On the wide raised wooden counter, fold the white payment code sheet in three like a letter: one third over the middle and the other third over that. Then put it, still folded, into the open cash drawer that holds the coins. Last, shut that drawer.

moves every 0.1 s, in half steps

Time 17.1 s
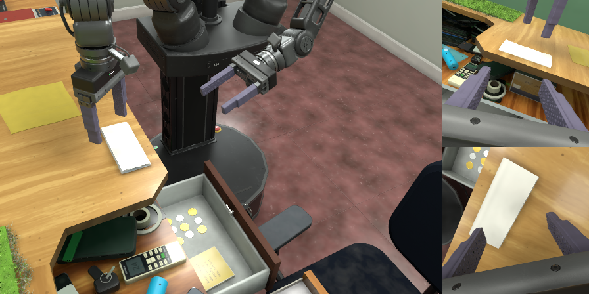C543 R452643413500600500461500408086e438564496 L508644444426530440436497577070e586566542

R514496511500546500500 L613474573515486484500
R513496509500546500500 L613472573516486482500
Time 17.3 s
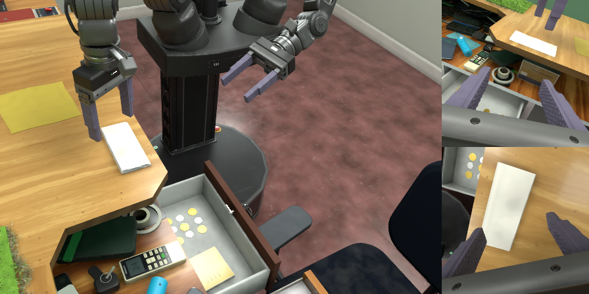C543 R454643413500600500445500417086e439563497 L521641452432538438432497573070e588559555

R515496510500548500500 L611470574516486482500
R514498511500546500500 L611468574515486484500
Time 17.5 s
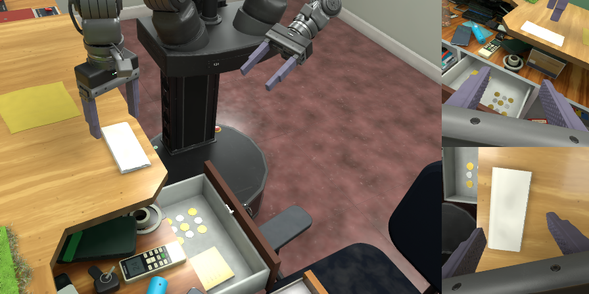C543 R456643414500600500430500428086e440562497 L533638460438546437427497569070e587553568

R511498509500540500500 L610466576515486484500
R510498507500534500500 L609466575515486484500
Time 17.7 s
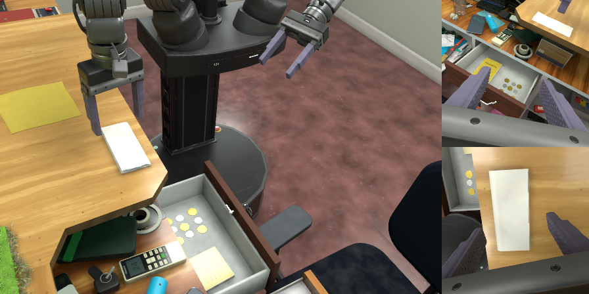C543 R456643415500600500422500437086e441562497 L542635466443551436425498566070e584549581

R508498505500526500500 L587470561511488486500
R507498504500516500500 L563480543509492489500
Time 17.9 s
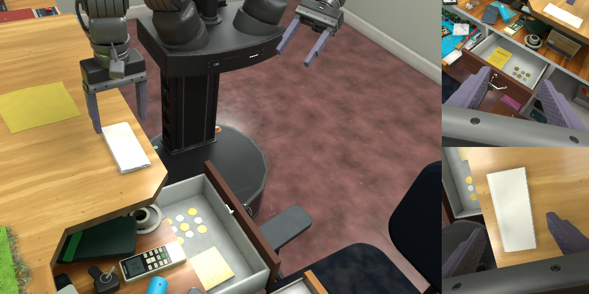C543 R458642416500600500414500449086e441561497 L555631475451558436420500560070e581548592

R502498504500508500500 L534488522506496494500
L512494508
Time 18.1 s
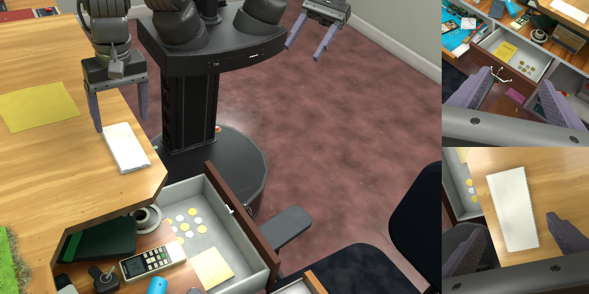C543 R458643416500600500412500452086e442561497 L560629478453561436419500559070e580548595

L501498503501500498500
hold
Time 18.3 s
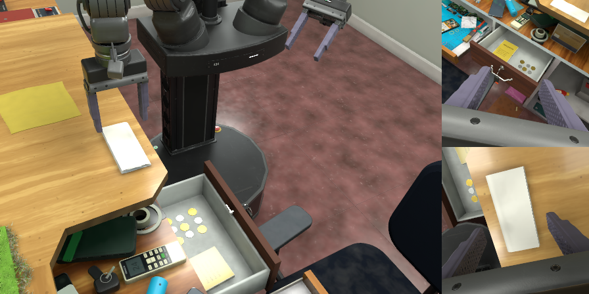C543 R458643416500600500412500452086e442561498 L560630478454562436419500559070e580548595

hold
R501498503
hold
